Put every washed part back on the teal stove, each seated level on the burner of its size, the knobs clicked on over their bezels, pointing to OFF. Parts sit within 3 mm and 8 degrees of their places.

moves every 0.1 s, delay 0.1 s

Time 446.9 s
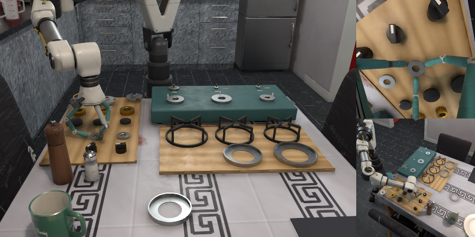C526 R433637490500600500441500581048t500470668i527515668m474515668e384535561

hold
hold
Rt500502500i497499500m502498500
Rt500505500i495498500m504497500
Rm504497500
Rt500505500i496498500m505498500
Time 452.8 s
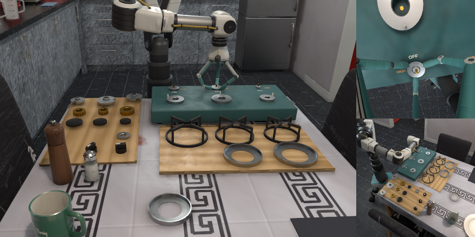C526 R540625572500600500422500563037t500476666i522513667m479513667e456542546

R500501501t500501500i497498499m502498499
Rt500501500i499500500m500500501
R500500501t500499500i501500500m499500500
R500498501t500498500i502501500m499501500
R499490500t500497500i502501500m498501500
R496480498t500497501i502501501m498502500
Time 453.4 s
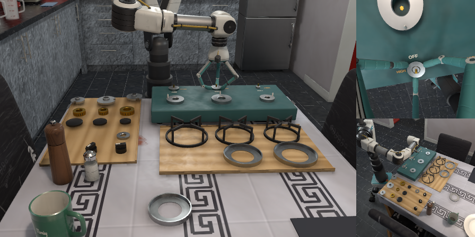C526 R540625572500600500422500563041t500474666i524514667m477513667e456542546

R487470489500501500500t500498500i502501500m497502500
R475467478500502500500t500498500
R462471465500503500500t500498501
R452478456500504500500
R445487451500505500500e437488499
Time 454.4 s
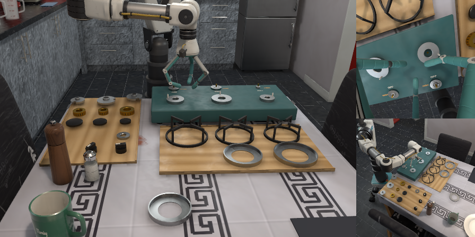C526 R506612540500600500428500570048t500470667i526515667m474515667e420532545

R443509449499505500500
R444511448499504500500
R444513449500504500500
R444515449500505500500
R445516449499505500500e477500511
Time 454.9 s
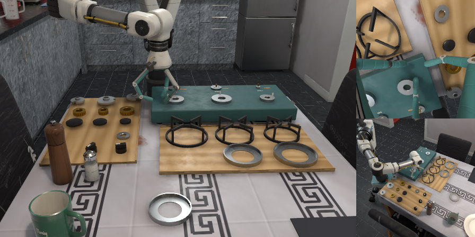C526 R482617517500600501433500574048t500470667i526515667m474515667e401532550

R445517450499505501500e484500508
R448519453499504501500
R453520458499504500500
R464520468499503500500
R475517478
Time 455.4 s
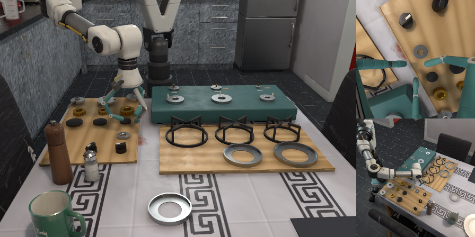C526 R460626497500600501438499579048t500470668i526515667m474515667e394533554

R487511489
hold
R499500500
hold
hold
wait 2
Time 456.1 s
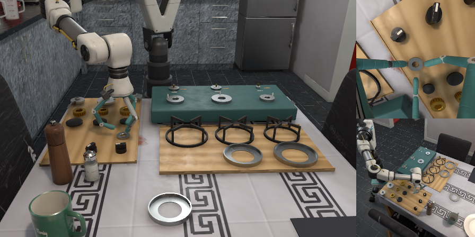C526 R455630492500600500439500579048t500470668i526515667m474515667e394535554

hold
R501498501
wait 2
R501505502
R501512502
R500517502
R500517501
R501514501
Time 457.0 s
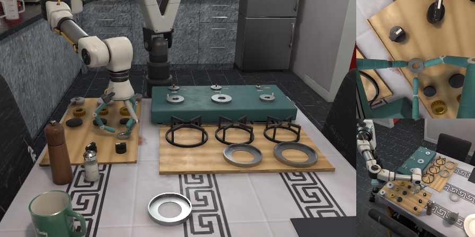C526 R455634492500600500439500579048t500470668i526515667m474515667e395536554

R501510502
R500505502
hold
hold
Rt500503500i498499500m502498500
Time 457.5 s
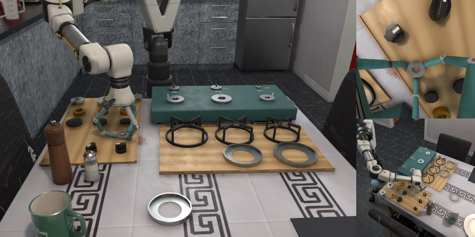C526 R455638492500600500439500579048t500470667i526515667m474515667e396538554

R500500501t500505500i496498500m504497500
hold
Rt500504500i496498500m504498500
Rt500504500i500500501m500500501
Rt500501500i499499500m501500500
Rt500502499i496497498m505498498
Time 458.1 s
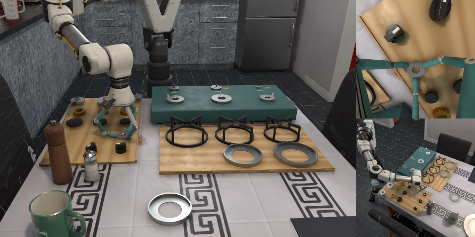C526 R455638492500600500439500579039t500475667i523513668m477513668e396538554

Rt500503498i493496497m507496497
R500498502
R501491502m505497498
R504482504
R513471509
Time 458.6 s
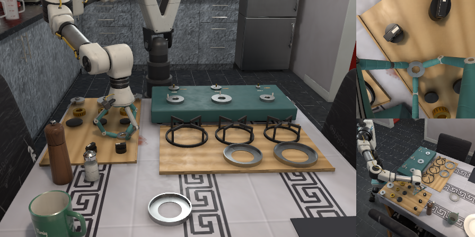C526 R455638492500600500439500579037t500475666i522513667m478512667e396538554

R523464516500499500500
R537464524500498500500
R547466530500498500500
R554472536500497500500e519493490
R557476537500497500500e524494488
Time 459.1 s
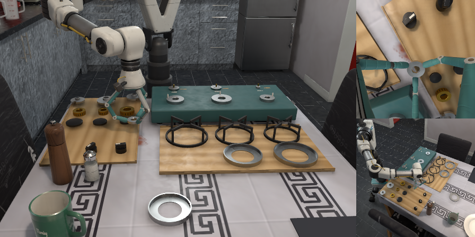C526 R466625499500600500438500578037t500475666i522513667m478512667e397534553

R558480539501497500500
R559483539501497500500
R559485539501497500500
R559487539500497500500
R559488539500497500500
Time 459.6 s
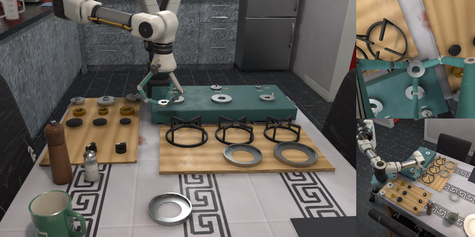C526 R491617515500600500435500576037t500475666i522513667m478512667e409532548

R560490540500497500500
R560491540500497500500e549499491
R560492540500497500500
R560493539500497500500
R560494539500496500500
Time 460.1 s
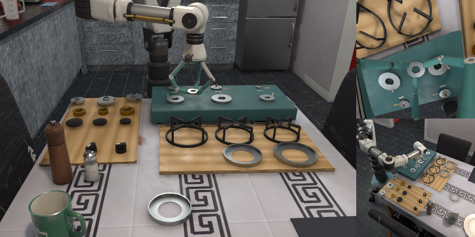C526 R517613531500600500431500573037t500475666i522513667m478512667e429532543

R560495539
R560496540500497499500
R560497540500497499500
R560498540500497499500
R560500539500497499500
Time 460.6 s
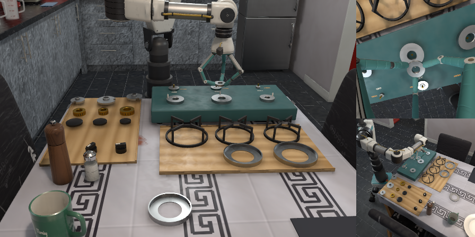C526 R543611548500600500428500569037t500475666i522513667m478512667e454533544

R560501540500497499500t500503499m506498497
R559502540500496500500
R559504539
R554506536499497499500
R548509532499497499500
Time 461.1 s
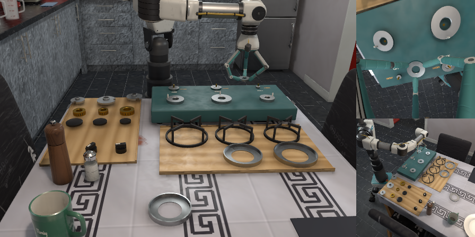C526 R568612565499600501425499566037t500475666i522513667m478512667e481535553

R536511524
R524512517
R513508509
R505504505
hold
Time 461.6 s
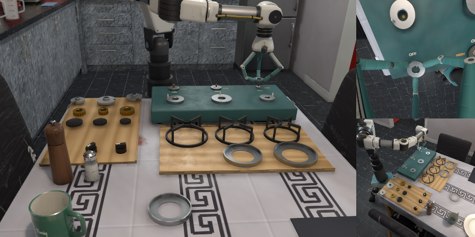C526 R583617574500600500423500564037t500475666i522513667m478512667e495537562

hold
hold
hold
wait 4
R500502501
R500506502
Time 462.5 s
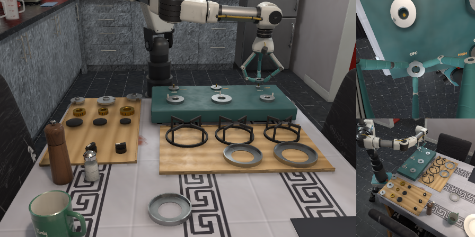C526 R584617575500600500423500564037t500475666i522513667m478512667e495537562

R500511502
R500513502
R500514501
R500513501
R500511501
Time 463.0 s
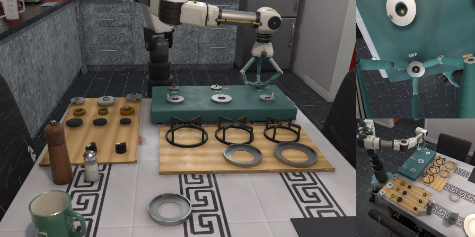C526 R584623575500600500423500564037t500475666i522513667m478512667e495540563

R500508501
hold
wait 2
R500501502t500501500i497499499m503499499
Rt500500501i500500501m500500501
Rt500499500i501500500m499500500
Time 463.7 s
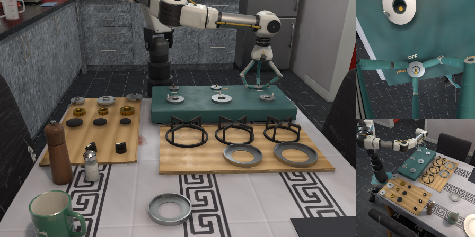C526 R584625575500600500423500564038t500475666i523513667m478512667e496541563

R500499501t500498500i501501500m499501500
R500491501t500497500i502501500m498501500
R500481501t500497501i503502500m497502500
R500470501t500498500
R500467501t500498500
R500475502m499501500
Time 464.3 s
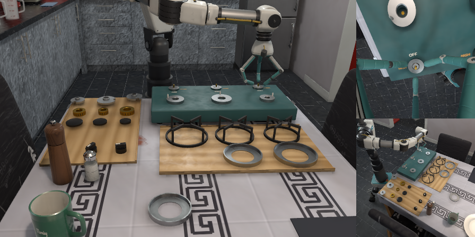C526 R583619575500600500423500564046t500471667i526515667m475514667e495539562

R500486501t500499501
hold
hold
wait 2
Rt500497504i502501504m498501504
Rt500482518i514508518m486508518
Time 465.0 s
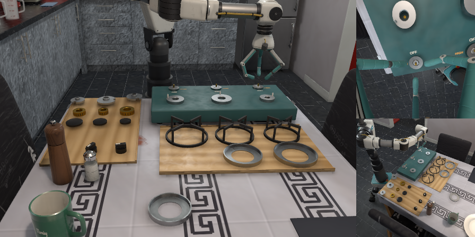C526 R584614575500600500423500564048t500470668i527515667m474515667e495536562

Rt500459529i534520530m466520530
Rt500446525i541524526m458524526
Rt500458512i533520513m466520513
Ri522513502m477513502
Rt500492500
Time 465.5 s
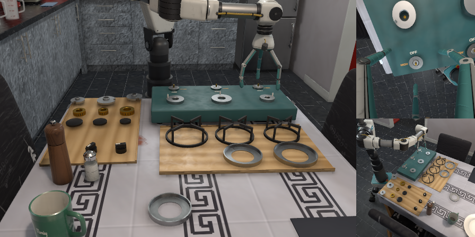C526 R584614575500600500423500564158t500411700i572541700m428542700e495536562

hold
hold
R496492498t500506499i494496500m506497500
R489485492500501500500t500512499i489494500m511494500
R475480480500504500500t500511500i489494500m510494500
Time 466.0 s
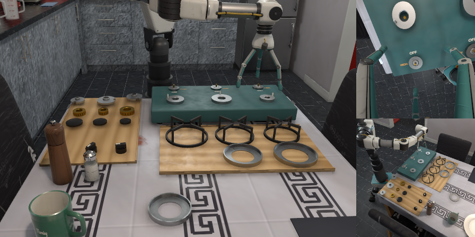C526 R583613574500600500423500564171t500408700i579545700m420546700e495535561

R461480470500506500500t500511500i490494500m510494500
R450484460500507501500t500512500i489494500m510494500
R443488456500508501500t500511500i489494500m510494500
R441492453500508501500t500512500i489494500m510494500
R439494452500509500500t500512500i489494500m510494500
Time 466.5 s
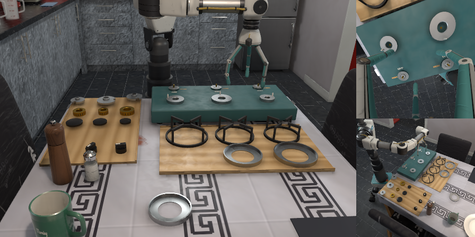C526 R564607559500600500429500571131t500427700i561535699m437536700e478532551

R439496452500509500500t500512500i489494500m510494500
R439498452500509501500t500512500i489494500m510494500
R440499452500508501500t500512500i490493500m510494500
R440500452500508501500t500512500i490493500m511494500
R440501452500508501500t500512500i490494500m511494500
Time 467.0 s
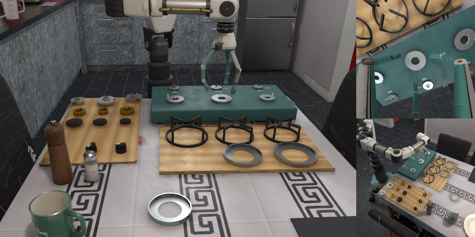C526 R538606537500600500439501579092t500448700i544525699m454527699e451531544

R439502452500509501500t500512500i489494500m511494500
R439503452500509500500t500512500i490494500m510494500e451499502
R439504451500509500500t500512500i490494500m510494500e453498504
R440505451500508500500t500505500i496498500m504498500e459498505
R440506452500508501500t500505500i496498500m505498500
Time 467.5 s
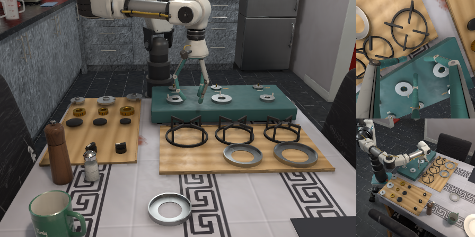C526 R512607515500600500450500586054t500467700i528516699m470517700e429530543

R440507452500509501500t500503499i496498499m504498499
R439507452499509501500t500512497i486492496m514492496
R439507452499509500500t500501500i499500500m501499500
R440508452499508500500i504502501m498501501
R440511452499508500500
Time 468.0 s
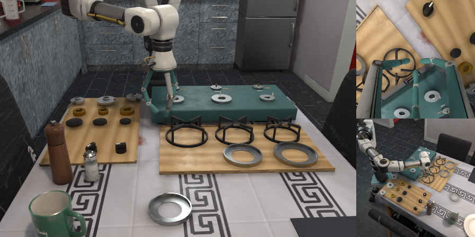C526 R486611494500600500461500592038t500474699i521512698m478513698e415531546

R441513453499508500500
R444515456499508501500t500499500
R449516460499508501500
R461517470499506501500
R473516480499504500500
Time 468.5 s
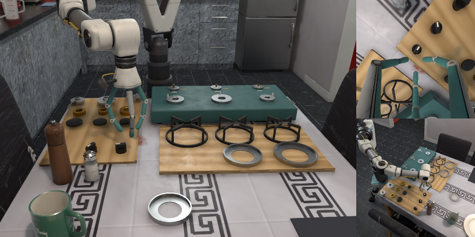C526 R462618474500600501472499596047t500470699i526515699m475515699e411533547

R486511490
hold
hold
hold
hold
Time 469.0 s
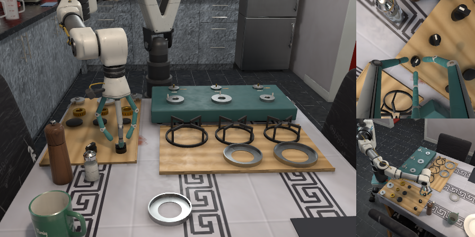C526 R456622470500600500475500597047t500470699i526515699m475515699e412535547

hold
hold
R501497502
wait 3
R500504501
R500511501
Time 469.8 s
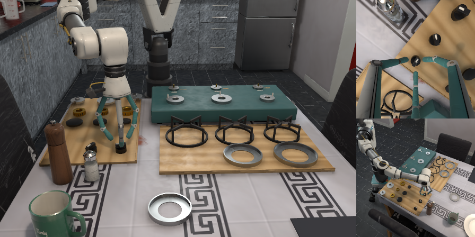C526 R457622470500600500475500597047t500470699i526515699m475515699e412535547

R501516502
R501516502
R500513502
R500509502
hold
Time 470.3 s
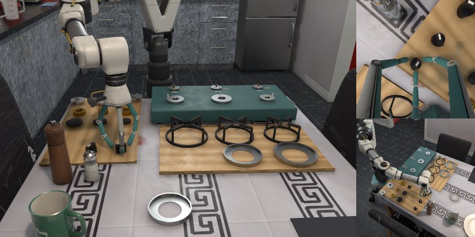C526 R457628469500600500475500597047t500470699i526515699m475515699e414538547

hold
hold
Rt500502500i498499500m502499500
Rt500505500i496498500m504498500
hold
Rt500505500i497498500m503498500
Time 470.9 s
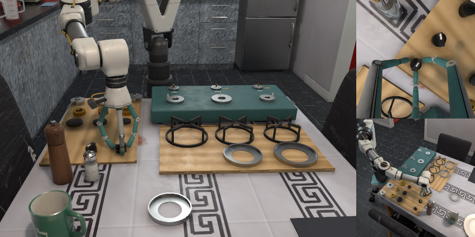C526 R457629470500600500475500597040t500474699i523513699m477514699e414538547

Rt500505500i497498500m503498500
Rt500505500i497498500m503498500
Rt500505500i497498500m503498500
Rt500501500i497498500m503498500
Rt500501500i499500500m500499500
Rt500511496i487492495m513492495
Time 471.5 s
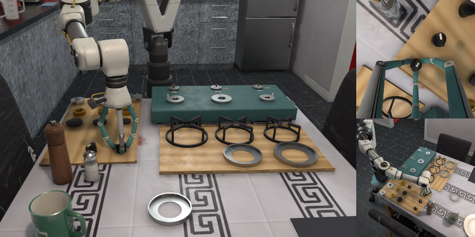C526 R457629470500600500475500597031t500480700i520511699m481511699e414538547

Rt500523491i474485489m526485489
Rt500529488i465479483m535480483
R500497502i466479484m534480484
R503489505500499500500t500526490i467478484m533479484
R507480511500497500500m533478484
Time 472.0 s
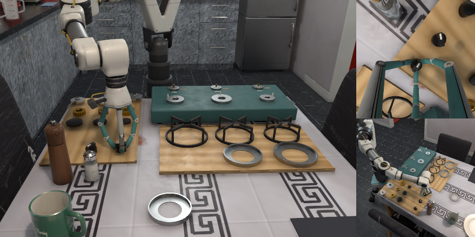C526 R457629470500600500475500597026t500483698i518512698m483512698e414538547

R518471523500492500500
R528467536500487500500
R538469547500482500500
R543472554500480500500e489488502
R546476557501478500500
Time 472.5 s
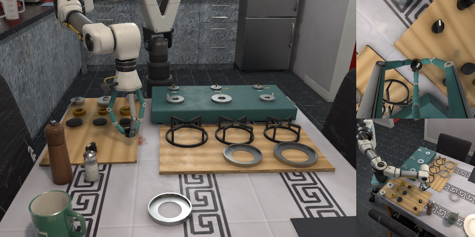C526 R465619480500600499462500592026t500483698i518512698m483511698e408534548

R547478559501478500500
R547481559501477500500
R547483559501478500500
R548485559501477500500
R548487560501477500500
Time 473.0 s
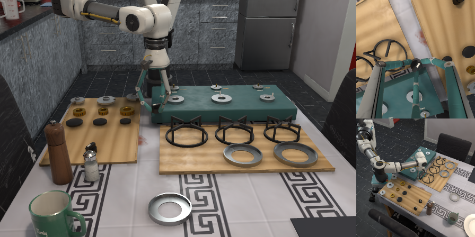C526 R485610504500600499434501575026t500483698i518512698m484511698e407530548

R548488560501477500500e523498493
R548490560501478500500t500525491i467477484e528497492
R548491560501478500500
R548492560500477500500
R548493560500477500500
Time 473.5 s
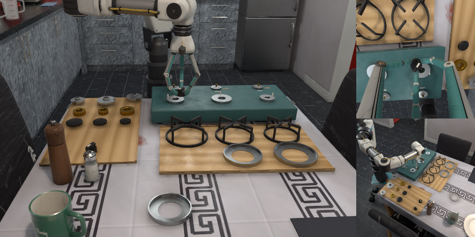C526 R506606530500600500413500549026t500483698i518511698m484511698e418529545

R548494560500477500500
R548496560501477500500
R547498560501478500500
R546501558501479499500
R542505553501480499500m532477484
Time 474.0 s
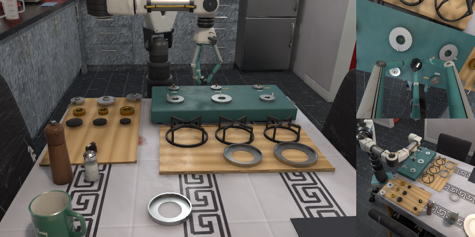C526 R526604555499600500401500516026t500483698i518511698m484511698e439530543

R533509542500484499500
R523511530500489500500e528504504
R512509517500494500500
hold
hold
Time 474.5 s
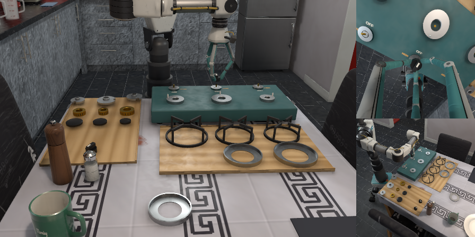C526 R540608572500600500400500494026t500482698i518511698m483511698e456532544

hold
hold
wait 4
R500500501
hold
hold
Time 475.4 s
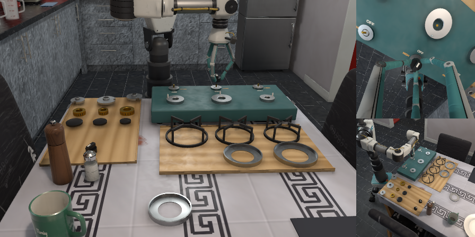C526 R540608572500600500400500494026t500482698i518511698m483511698e456532544

hold
R501502502500499500500
R502506502
R502509502t500525491i467477483m532477484
R501510501499499500500
R500510501
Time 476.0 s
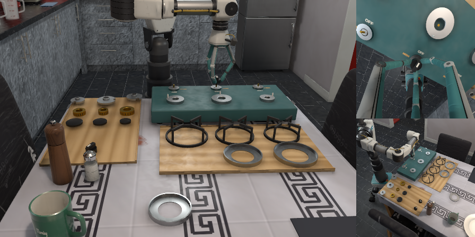C526 R540610572500600500400500493026t500482698i518511698m483511698e456534545

R500510502
R501511501
R501512501
R501510501
R501511501
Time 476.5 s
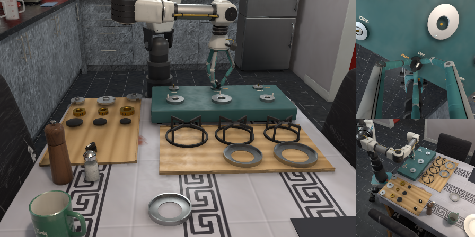C526 R540615572500600500400500492026t500482698i517511698m483510698e456535545

R501511501i468476484m532478484
Rt500527490i467480486m533480485
R501506501
R501501501
R501498501
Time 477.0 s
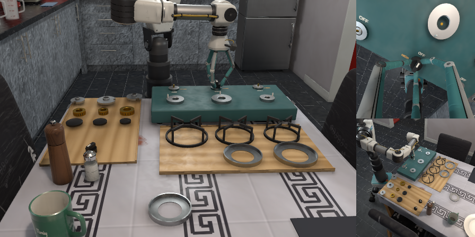C526 R540615572500600499400500492026t500483698i517512698m484511698e456536545

R501495501
hold
hold
hold
R500497501t500514496i483489494m517489494
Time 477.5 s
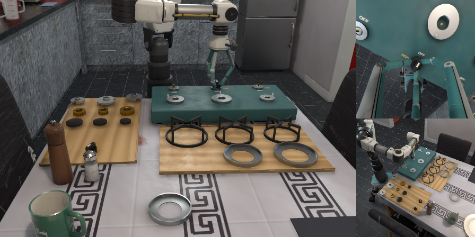C526 R540615572499600500400499492026t500483698i517512698m483511698e457536545

R500498501t500501500i499500500m500500501
R500499501t500499500i501500500m499500500
R501498501t500499500i501501500m499501500
R500490501t500498499i501501499m499501499
R499480500t500498499i502501499m499501499
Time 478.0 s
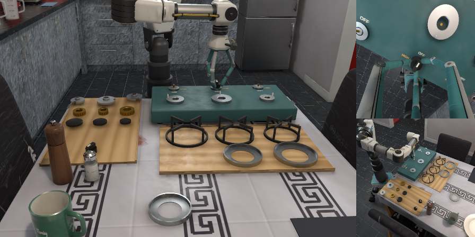C526 R540614572500600500400500492032t500480699i519513699m481513699e456535545

R492470495500499500500t500492500i506503500m494502500
R483465488500498500500t500492501i506502501
R469468476500497500500i504501501
R455474465500496500500t500498501
R445482457500495500500
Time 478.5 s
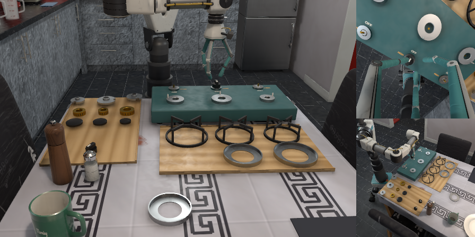C526 R533602566500600499401500490046t500471699i525515699m475515699e450530543

R441489454500494501500
R440494452500494501500
R440497452500494501500
R440500452500494500500e438496513
R440502453500494500500e441496516
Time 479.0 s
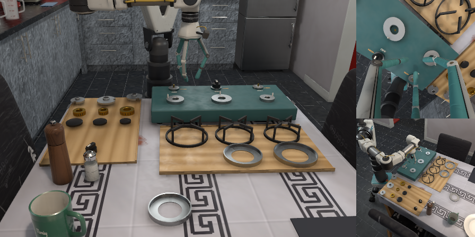C526 R508599545500600500402500481046t500471700i525515699m475515699e422527544

R440504453500494501500e447497517
R440505453500494501500e453500518
R440507452500494501500e458500518
R440507452499494500500
R440508453499494500500
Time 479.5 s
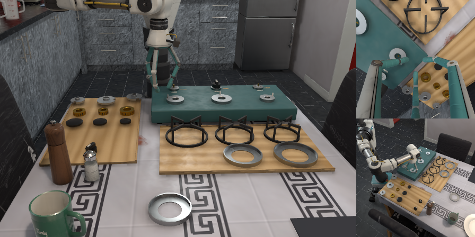C526 R482601524500600501404500472046t500471700i525515699m475515699e399526551

R440509453499494500500
R440510453499494501500
R441511452499494501500
R441511453499494500500
R441512453499494500500
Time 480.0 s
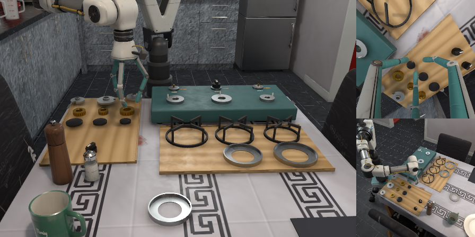C526 R456606503500600500407500464046t500471700i525515699m475515699e387527558

R440513453499494500500
R441514453499494501500e502502499
R441515453499494501500
R442517455499494501500
R445518457499494500500
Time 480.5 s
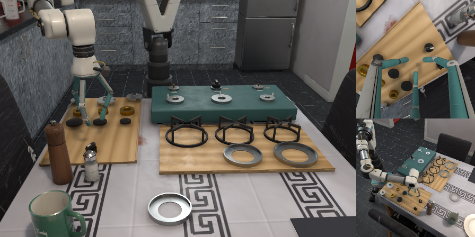C526 R430613482500600501411501455046t500471700i525515699m475515699e385528559

R450519462499494500500
R461517470
R474515480498497501500
R486509490
hold
